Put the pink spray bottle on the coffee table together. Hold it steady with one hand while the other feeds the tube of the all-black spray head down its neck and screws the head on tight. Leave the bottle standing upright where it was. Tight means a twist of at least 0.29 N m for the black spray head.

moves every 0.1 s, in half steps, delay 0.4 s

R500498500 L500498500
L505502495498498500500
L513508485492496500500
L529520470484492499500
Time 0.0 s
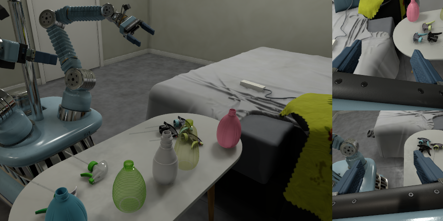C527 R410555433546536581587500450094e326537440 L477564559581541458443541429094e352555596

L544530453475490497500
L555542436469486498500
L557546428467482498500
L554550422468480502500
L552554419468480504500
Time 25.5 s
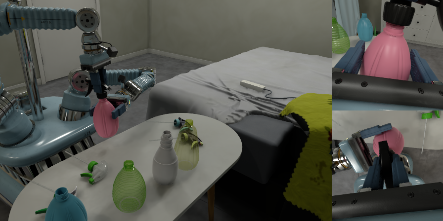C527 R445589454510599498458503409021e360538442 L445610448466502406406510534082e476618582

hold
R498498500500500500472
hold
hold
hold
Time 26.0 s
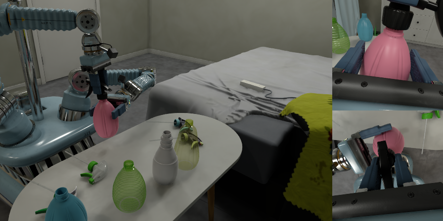C527 R445590454510599498458503409028e360538442 L445610448466502406406510534082e476618582

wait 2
R498496500506546499500
R498498500510592498500
R498498500512616498500
R498498500514618497500
R498498500514620497500
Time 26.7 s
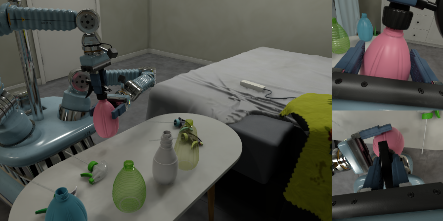C527 R445590454510599498455503411021e360538442 L445610449466502406406510534082e476618582

R498498500514620497500
R498498502514618499500e501496518
R498498500514618499500
R498498500514620499500
R498498500514620499500
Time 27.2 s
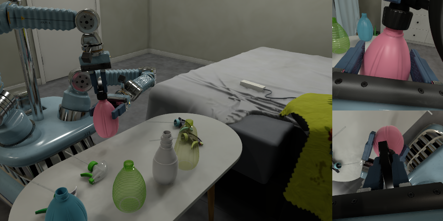C527 R445591454511599498401511489021e359537444 L445610449466502406406510534082e476618582

R498498500514620499500 L498498500499500496500
R498498502514618499500
R498498500514618499500
R498496500516620497500
R498496500516620497500
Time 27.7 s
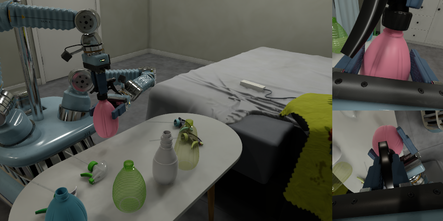C527 R445591454511599498449508586021e359536449 L445610449466502406406510534082e476618582

R498496502516620497500 L498496498498500498504
R498496502514620497500
R498496502514620497500
R498498500515620495500
R500498500515618495500
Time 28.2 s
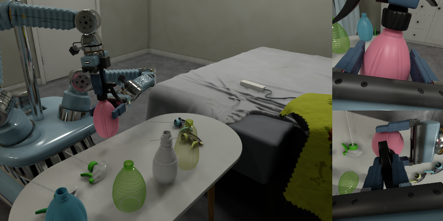C527 R445591454511599498538498593021e359536451 L445610449466502406406511534082e476618582

R500498500513620495500
R500496502514614497500
R498496500509574496500
R498496500504530497523
hold
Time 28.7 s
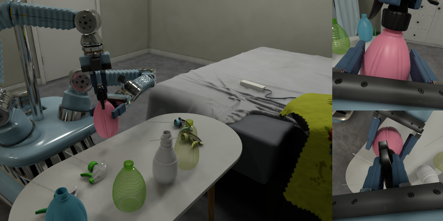C527 R445591454510599498598490514021e359535453 L445610449466501406407511534081e476619582

R498498500500500500500
hold
R498494498
R496472499
R494448501
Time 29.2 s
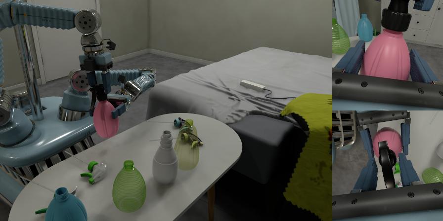C527 R445591454511599498595489471044e359535455 L445610449466501406406511534081e476619582

R492438502
R492444502500492500500
R494464499496458501500
R496486499490418502500
R498496498488394502500
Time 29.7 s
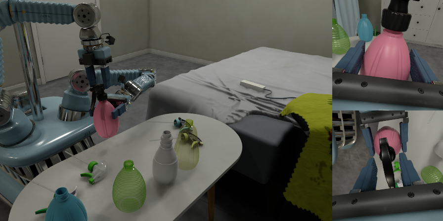C527 R444585454511599498595489471044e358535455 L445610449466501406406511534081e476619582

R498498500488388502500
R498498500488386502500
R498498500488386500500
R498496498488388502500
R498496500488388502500
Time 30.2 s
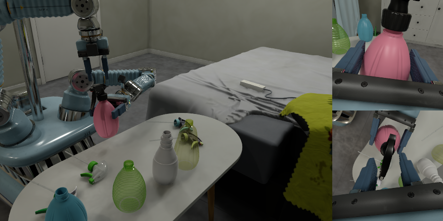C527 R444579454511599498593491536044e359535454 L445610449466501406406511534081e476619582

R498498500488388502500
R498498500488386500500
R498498498488386502500
R498498500488388502500
R500498500488388502500e504502497
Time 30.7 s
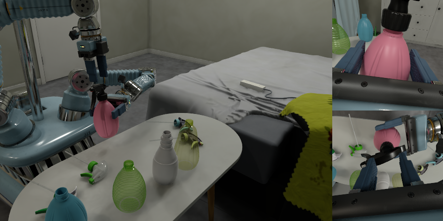C527 R444579454511599498531498595044e359536451 L445610449466501406406511534081e476619582

R498496500488388500500
R498496500488388500500
R498502498488394500500
R502526498492430502500
R504548499496470501500
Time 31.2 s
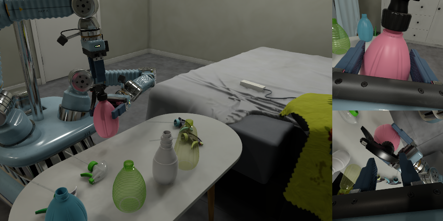C527 R444579454510599499438507578044e359536449 L445610449466501406406511534081e476619582

R504556499
R502548500
R500528498
hold
hold
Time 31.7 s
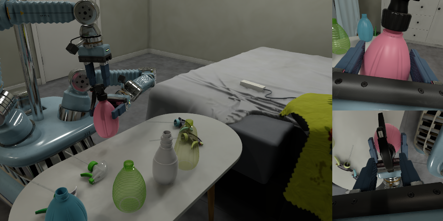C527 R445586454510599498405510529044e359537447 L445610449466501406406511534081e476619582

hold
R498498500500500500460
R500498500500500500460
R500498500500500500465
R498496500
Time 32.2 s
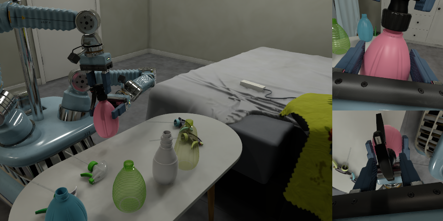C527 R445591454511599498405511529044e359537447 L445610449466501406406511534081e476619582

hold
L498498500502500500500
R498496500502524500500
R500496500508568498500
R500496500512602498500
R498496500512614498500
